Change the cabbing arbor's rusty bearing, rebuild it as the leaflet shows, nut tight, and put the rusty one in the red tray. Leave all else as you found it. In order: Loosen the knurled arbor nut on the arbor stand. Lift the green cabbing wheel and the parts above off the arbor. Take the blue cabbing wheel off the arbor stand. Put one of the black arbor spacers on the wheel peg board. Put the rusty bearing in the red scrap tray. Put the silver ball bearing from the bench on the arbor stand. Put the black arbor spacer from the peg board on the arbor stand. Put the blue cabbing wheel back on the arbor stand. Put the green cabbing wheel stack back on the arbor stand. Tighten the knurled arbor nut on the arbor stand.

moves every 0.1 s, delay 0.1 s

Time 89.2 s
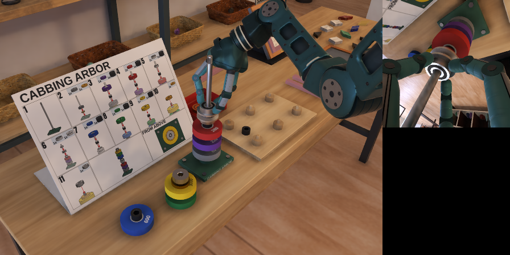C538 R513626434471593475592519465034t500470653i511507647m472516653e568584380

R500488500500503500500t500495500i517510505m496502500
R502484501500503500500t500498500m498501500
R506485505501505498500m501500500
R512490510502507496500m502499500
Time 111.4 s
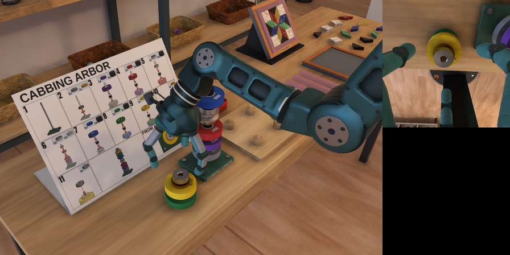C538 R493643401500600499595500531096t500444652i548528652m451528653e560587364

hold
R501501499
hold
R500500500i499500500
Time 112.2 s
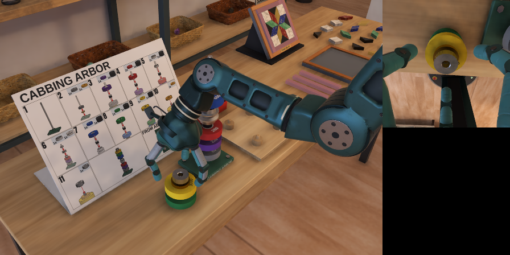C538 R493651399500600500595500533084t500448652i543525652m457525653e561588363

R500535500
R500534500
R500528500i502501500
R500520500
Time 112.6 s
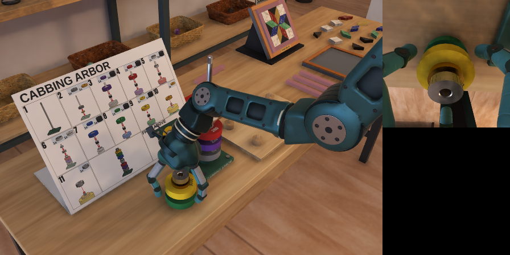C538 R493665399500600500595500533091t500446652i546527652m453527653e558587365

R500512500
hold
hold
Rt500501500i499500500
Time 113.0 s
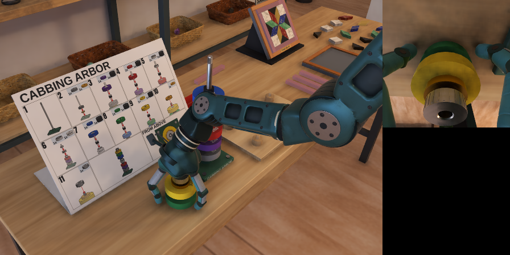C538 R493669399500600500595500533092t500446652i547527652m453527653e557586366

Rt500506500i495497500m505497500
Rt500512500i490494500m510494500
Rt500512500i490494500m510494500
Rt500506500i494497500m506497500
Rt500504499i495497499m506497499
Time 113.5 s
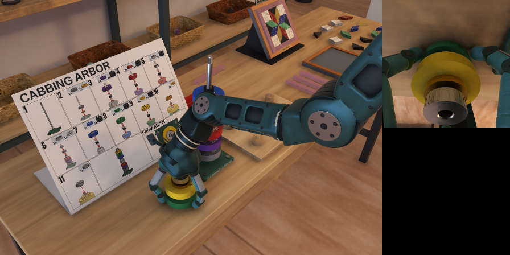C538 R493669399500600500595500533073t500456653i539522652m461523653e557586366

Rt500510498i487493497m513492497
Rt500517496i479488494m521488494
hold
R500495500t500516496m520488494
R500487500
R499472500
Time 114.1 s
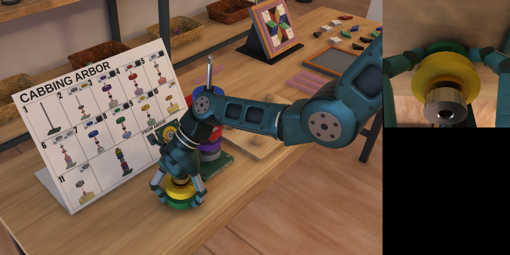C538 R493668399500600500594500533068t500458652i536521652m463521652e557586366

R499459500
R500448500
R501444501
R501443503500502499500
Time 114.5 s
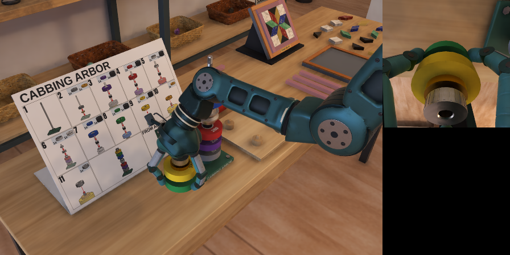C538 R493651399499600500594500533068t500458652i536521652m463521652e560588363

R502444505500503499500
R503443507499504500500
R505444510499506500500
R506445513500508499500
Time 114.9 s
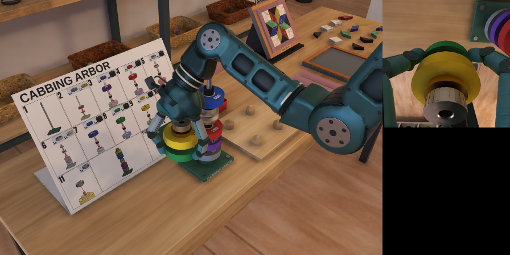C538 R494629401500600500596501529068t500458652i536521652m463521652e560587364

R506446515500509499500
R507446516500510500500
R508446518500511500500
R510448520500513499500
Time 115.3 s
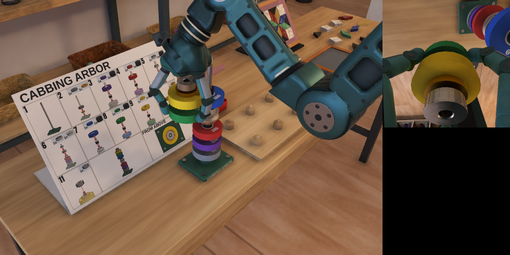C538 R497607407500600500599500516068t500458652i536521652m463521652e556585370

R511452523500515499500
R513460526500517500500
R514469528500518500500
R515478529500518500500
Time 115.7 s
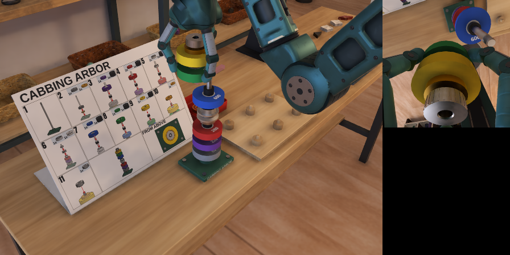C538 R502590417500600500600500494068t500458652i536521652m463521652e551579379

R515485529500518499500
R514490526500517499500
R512494522500514500500i481488494m519487494
R508497515501509500500i481488494m519487494
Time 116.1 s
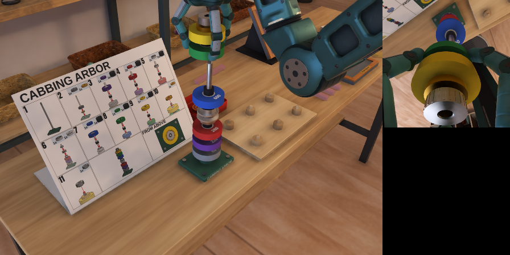C538 R508585428500600499595499469068t500458652i536521652m463521652e551576386

R504498507i481488494m519487494
R500498501501501500500i481488494m519487494
Ri481488494m519487494
Ri481488494m519487494
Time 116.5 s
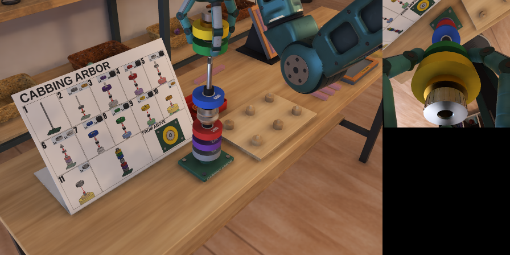C538 R509584431500600500593500464068t500458652i536521652m463521652e552575388

R501503499500500500500i481488494m519487494
R501509498i481488494m519487494
R501513498i481488494m519487494
R501511499i481488494m519487494
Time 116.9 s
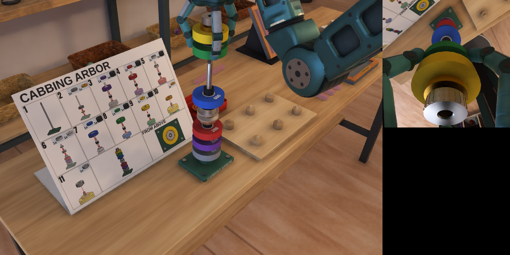C538 R510587431500600500593500464068t500458652i536521652m463521652e552576387

R501509499i481488494m519487494
R501510499i481488494m519487494
R500512500i481488494m519487494
R500515500i481488494m519487494
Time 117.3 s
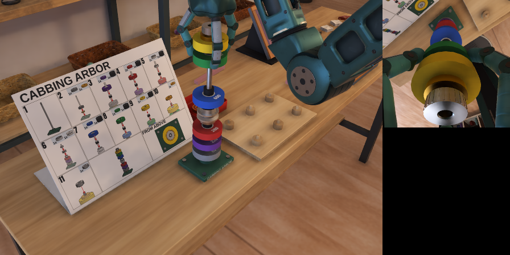C538 R510592430500600500593500464068t500458652i536521652m463521652e554578384

R500516500i481488494m519487494
R500516499i481488494m519487494
R500516499i481488494m519487494
R500516499i481488494m519487494
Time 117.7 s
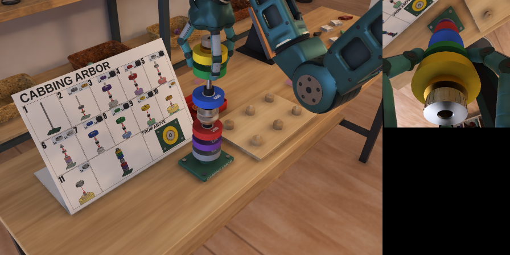C538 R510599430500600500593500464068t500458652i536521652m463521652e556580381

R500516499i481488494m519487494
R500516499i481488494m519487494
R500514500i481488494m519487494
R500511499i481487494m519486494
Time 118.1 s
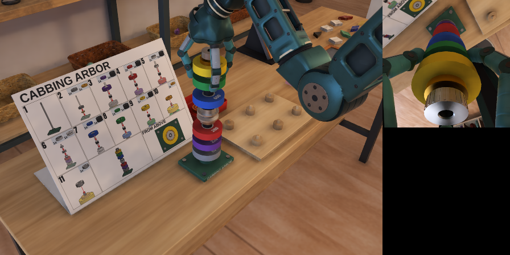C538 R510607430500600500593500464068t500458652i536521652m463521652e558582378

R500507499i481487494m519486494
Ri481487494m519486494
Ri481487494m519486494
Ri481487494m519486494
Rt500515496i482488494m518487494
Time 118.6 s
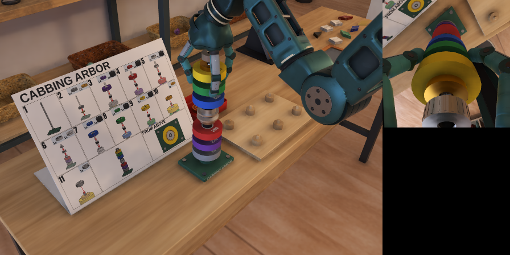C538 R510609430500600500593500464068t500458652i536521652m463521652e559583377

R500501500t500507499i491494498m509494498
R500501500500499500500t500499500i500500501m500500501
R500500499500497500500i501500500m499500500
R500501500500497500500t500499500i501501500m499501500
R500498500500499500500t500498500i501501500m498501500
R500494500500503500500t500497500i502501500m497502500
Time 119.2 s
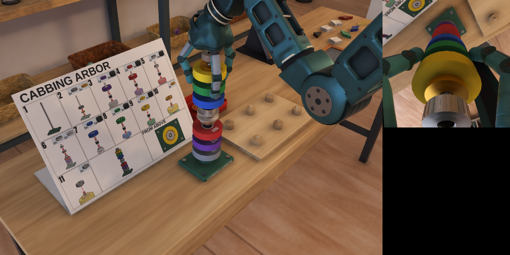C538 R510609430500600500594500467072t500456652i539522653m461522653e560583377

R500486500500504500500t500492500i507504500m494504500
R500478500
R500470500t500496500
R500465500
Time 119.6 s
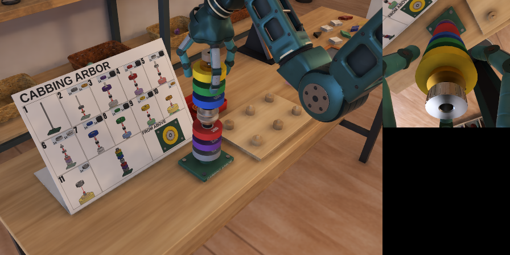C538 R510604430500600500593500463085t500449652i544525653m456525653e558582378

R497468501
R493477503
R487488504
R483495506
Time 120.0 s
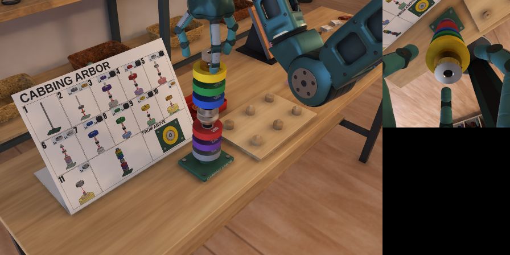C538 R509592431500600500593500463088t500448652i545526653m455526653e554578384

R482499507
R483500506
R487500504
hold
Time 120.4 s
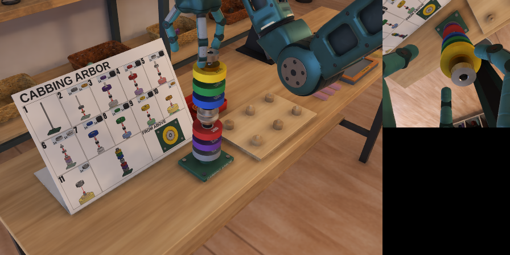C538 R502591433500600500593500463088t500448652i545526653m455526653e549575387

hold
hold
Rt500501500
Rt500506500i495497500m505497500
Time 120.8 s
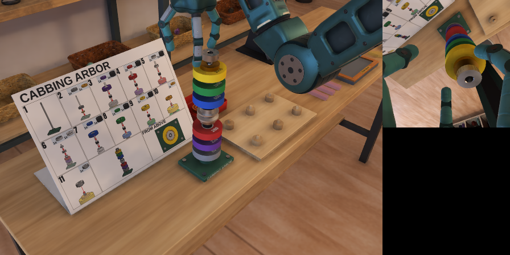C538 R500591434500600500593500463088t500448652i545526653m455526653e549574387

R500500501t500512500i490494500m510494500
Rt500512500i490494500m510494500
Rt500512500i490494500m511494500
Rt500512500i489494500m511494500
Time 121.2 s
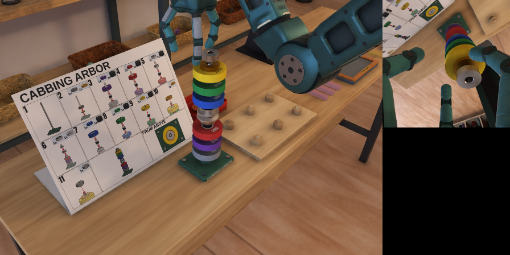C538 R500591434500600500593500463069t500458653i538522653m463522653e549574387

Rt500512500i489494500m511494500
Rt500512500i489494500m511493500
Rt500512500i489494500m511493500
Rt500511500i489494500m511493500
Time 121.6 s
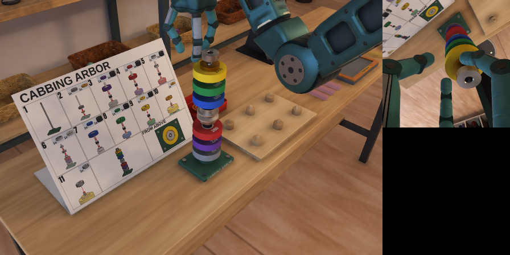C538 R500591434500600500593500463039t500474653i525515653m475514653e549574387

Rt500503499i496497498m505497498
Rt500508496i489494494m511493494
Rt500501500i498499500m501499500
Rt500505499i493496498m507496498
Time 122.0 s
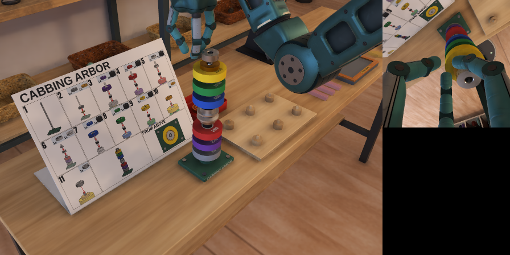C538 R500591434500600500593500463016t500483651i515509651m486508651e549574387

Rt500509496i489494494m511493494
Rt500499501i501501501m498501501
Rt500499501i501500501m500500501
Ri502501502m499501501
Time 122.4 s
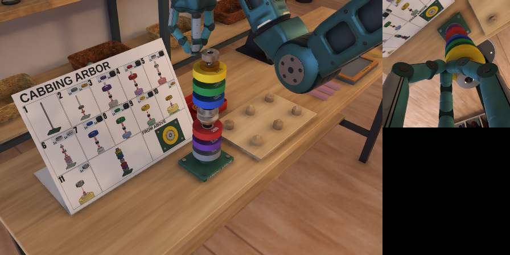C538 R500591434500600500593500463001t500490649i508505648m493504649e549574387

Rt500497501i503502502m496502502
R509499511t500497502i503502503
R524499527
R536500521
